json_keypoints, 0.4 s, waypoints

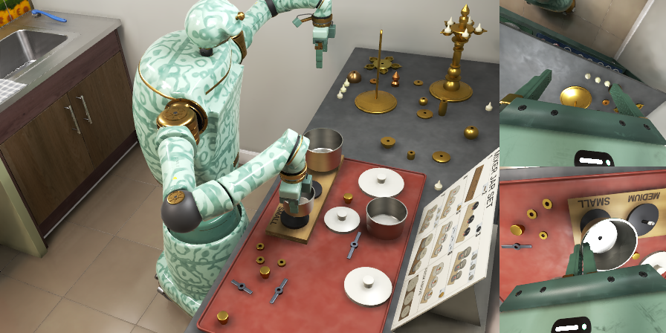R 417 -307 120, -1 10 -100, 2 100 10, 4. L 385 384 188, 0 0 -100, 0 100 0, 110. Base. Camera 628 -1250 1061, -25 73 -63, 96 25 -9
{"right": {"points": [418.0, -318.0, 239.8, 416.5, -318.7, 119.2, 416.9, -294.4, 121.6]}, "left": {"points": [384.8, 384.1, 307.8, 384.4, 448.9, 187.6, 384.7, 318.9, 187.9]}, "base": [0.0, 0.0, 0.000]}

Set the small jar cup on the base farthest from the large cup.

{"right": {"points": [406.8, -314.8, 224.2, 404.4, -313.0, 103.8, 404.8, -293.1, 105.8]}, "left": {"points": [385.1, 384.1, 307.6, 384.7, 448.9, 187.5, 385.0, 318.9, 187.8]}, "base": [-0.1, -0.1, 0.000]}
